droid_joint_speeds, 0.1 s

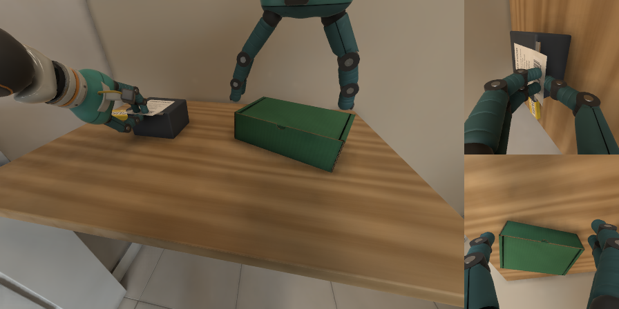R joints 115 38 -94 100 95 -72 1, 458 -6 168, 17 -2 -99, 12 99 0, 126, tips 0 -75 145, 12 74 146, -12 73 146. L joints 32 70 -39 121 14 -56 72, 535 314 82, 82 1 -57, -57 -1 -82, 0, tips 0 9 145, 12 -8 146, -12 -8 147. Torso joints 472. Base. Head 12 35. Camera 194 18 240, 80 17 -57, 21 -98 0

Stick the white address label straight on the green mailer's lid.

[0.00, 0.00, 0.00, 0.00, 0.00, 0.00, 0.00, 0.00, 0.000, 0.000, 0.000, 0.000, 0.000, 0.000, 0.000, 0.000, 0.000, 0.00, 0.00, 0.00, 0.00, 0.00, 0.00, 0.00, 1.00, 0.000, 0.000, 0.000, 0.000, 0.000, 0.000, 0.000, 0.000, 0.000, 0.000, 0.000, 0.000, 0.00, 0.00, 0.00]
